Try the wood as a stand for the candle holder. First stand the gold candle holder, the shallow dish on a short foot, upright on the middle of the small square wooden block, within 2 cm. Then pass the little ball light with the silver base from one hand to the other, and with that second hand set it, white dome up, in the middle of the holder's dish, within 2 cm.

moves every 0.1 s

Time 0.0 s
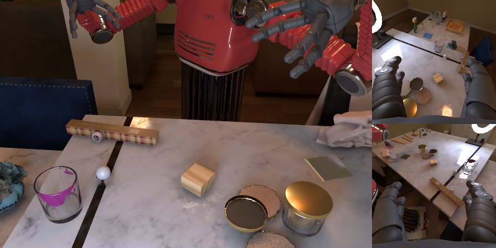C534 R432571501553551432421502439126t518426647i518574647m482574647r482426647e409603593 L543546395417552479471492595126t518574647i518426647m482426647r482574647e619583445

R501499501 L501499501
hold
Le494505497
R500498500 Le489507494
L500499500e488507494
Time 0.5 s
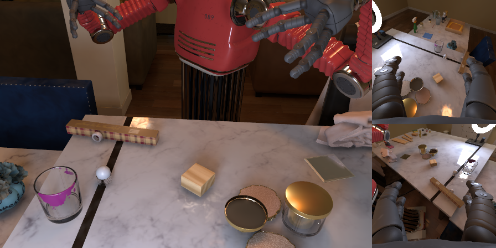C534 R432571501553551432421502439126t518426647i518574647m482574647r482426647e409603593 L544546395417552479471492595126t518574647i518426647m482426647r482574647e617584444

Le488507494
Le488507494
Le489506495
L500498500
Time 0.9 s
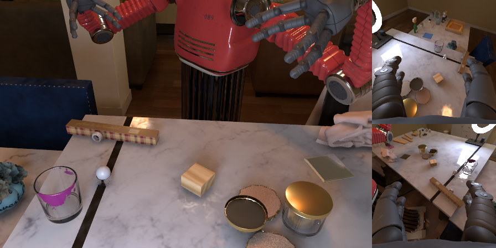C534 R432571500553551432421502439126t518426647i518574647m482574647r482426647e409603593 L544546395417552479471492595126t518574647i518426647m482426647r482574647e612587441

hold
hold
hold
hold
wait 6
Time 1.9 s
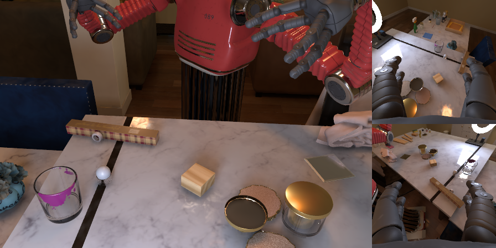C534 R432571500553551432421502439126t518426647i518574647m482574647r482426647e409603593 L543546395417552479471492595126t518574647i518426647m482426647r482574647e612587441

hold
L500507498501497498500t500499500i500501500m500501500r500499500
L499516495503493496500t500495500i500505500m500505500r500495500
L497524493505490494500t500492500i500508500m500508500r500492500
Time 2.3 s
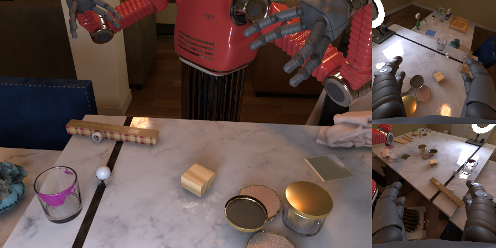C534 R432571501553551432421502439126t518426647i518574647m482574647r482426647e409603593 L543550394420555476466491593126t518572647i518428647m482428647r482572647e612588442

L497529491506488492500t500490500i500510500m500510500r500490500
L497533490506487491500t500495501i500504501m500504501r500496501
L497536489507485490500t500488502i500520503m500520503r500480503
L496536489507485490500t500503500i500501500m500501500r500499500
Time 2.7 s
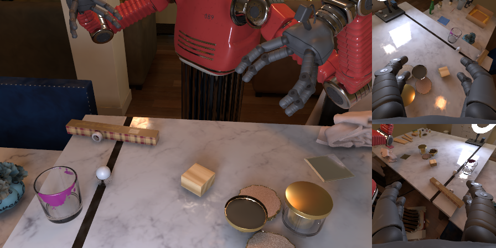C534 R432571501553551432421502439126t518426647i518574647m482574647r482426647e409603593 L542565389434567468447488584107t518562648i518439648m482439648r482561648e613591444

L496535489506485490500t500501499i500500499m500500499r500500499
L496536489507485490500t500502499i500498499m500498499r500502499
L496536488507485491500t500485501i500521500m500521500r500479500
L496536488507485491500t500499499i500498499m500498499r500502499
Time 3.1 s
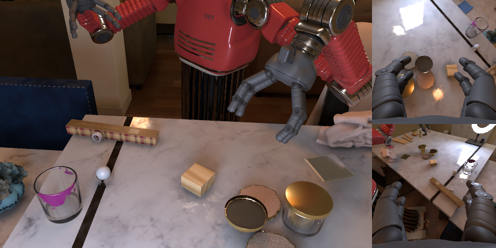C534 R432571501553551432421502439126t518426647i518574647m482574647r482426647e409603593 L540583383454581462426489566088t518555648i518451648m482451648r482549648e615590444

L495537488507485490500t500502499
L495536488506486490500i500487498m500487498r500513498
L495536488506486491500i500495499m500495499e498479492
L496539487506486491500e492488491
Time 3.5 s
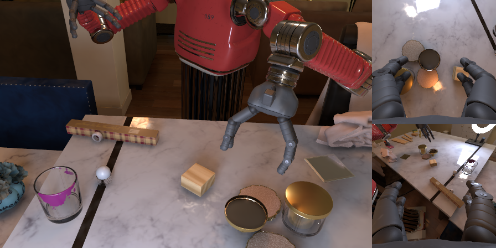C534 R432571501553551432421502439126t518426647i518574647m482574647r482426647e409603593 L539598378473589463414494550105t518561647i518439647m482439647r482561647e616582442

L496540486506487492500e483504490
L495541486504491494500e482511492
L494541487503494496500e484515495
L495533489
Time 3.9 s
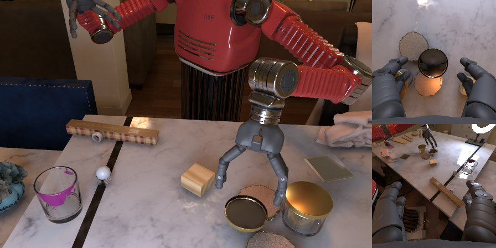C534 R432571500553551432421502439126t518426647i518574647m482574647r482426647e409603593 L538616372487593466407500537106t518561647i518439647m482439647r482561646e609585438

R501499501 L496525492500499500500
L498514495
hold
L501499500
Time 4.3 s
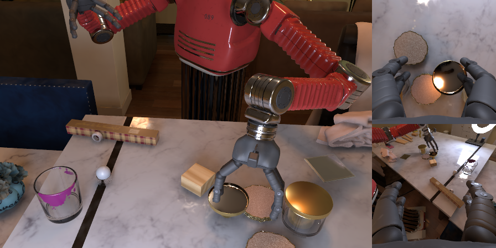C534 R432571500553551432421502439126t518426647i518574647m482574647r482426647e409603593 L536623369487593467407500536106t518561647i518439647m482439647r482561646e606588438

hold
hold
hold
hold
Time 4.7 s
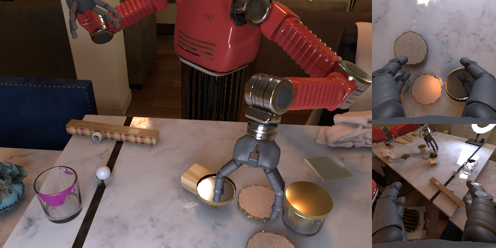C534 R432571500553551432421502439126t518426647i518574647m482574647r482426647e409603593 L536623369487593466407500536106t518561647i518439647m482439647r482561646e607588438

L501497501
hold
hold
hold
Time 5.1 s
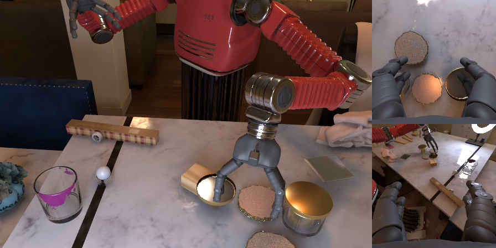C534 R432571501553551432421502439126t518426647i518574647m482574647r482426647e409603593 L537623369487593466407500536106t518561647i518439647m482439647r482561646e607588438

L505500492
L510501484
L515503477
L517503474
